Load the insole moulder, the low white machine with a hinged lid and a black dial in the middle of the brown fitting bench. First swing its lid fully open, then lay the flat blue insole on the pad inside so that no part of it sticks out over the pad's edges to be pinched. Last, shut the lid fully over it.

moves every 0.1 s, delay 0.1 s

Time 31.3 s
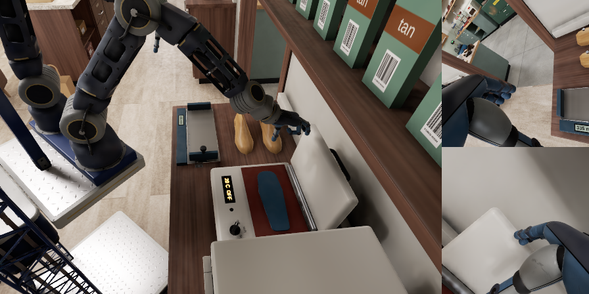C545 R555640408526597503596474511081t513489603i520589604m505590605r492534556e455553413 L448611495500600500438500421081t513510603i518411604m503411605r489410602e358535451

R532499504e521516486
R532502501500500502500e523521504
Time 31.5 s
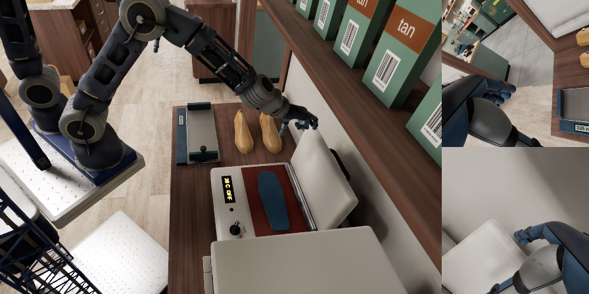C545 R562639410525597503596475511081t513489603i520589604m505590605r492534556e457555411 L448611495500600500438500421081t513510603i518411604m503411605r489410602e358535451

R528506503500500505500e524526523
R523510503499500508500
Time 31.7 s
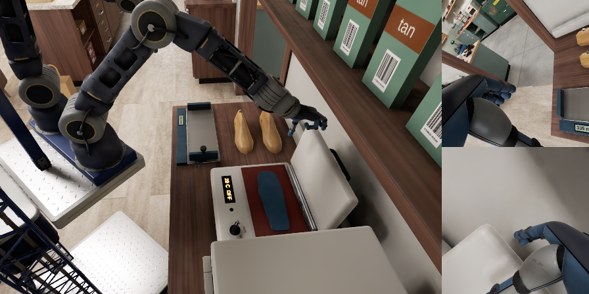C545 R569640411523597503597477511081t513489603i520589604m505590605r492534556e462559412 L448611495500600500438500421081t513510603i518411604m503411605r489410602e358535451

R513513502499500510500
R502514500499501511500
